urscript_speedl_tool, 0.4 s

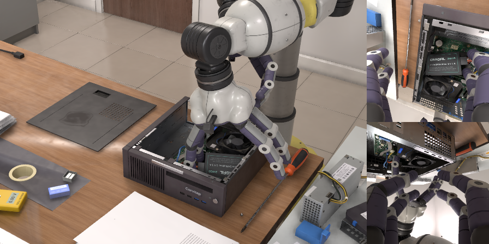R 177 761 1280, 9 56 -82, 99 -1 10, 50, tips 30 -38 235, 29 38 235, -29 38 235, -29 -37 234. L 153 855 1118, 27 96 -2, -90 26 35, 202, tips 29 115 235, 29 -115 234, -29 -116 235, -29 116 235. Camera 930, 1 55 84, 100 -2 0

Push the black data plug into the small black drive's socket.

speedl(in_tool([-0.039, 0.053, 0.117, 0.23, -0.10, 0.01]), a=5) # right
rq_move(192) # right
set_thumb([0.000, 0.000, 0.000]) # right
set_index([0.000, 0.000, 0.000]) # right
set_middle([0.000, 0.000, 0.000]) # right
set_ring([0.000, 0.000, 0.000]) # right
speedl(in_tool([0.000, 0.000, 0.000, 0.00, 0.00, 0.00]), a=5) # left
rq_move(1) # left
set_thumb([0.000, 0.000, 0.000]) # left
set_index([0.000, 0.000, 0.000]) # left
set_middle([0.000, 0.000, 0.000]) # left
set_ring([0.000, 0.000, 0.000]) # left
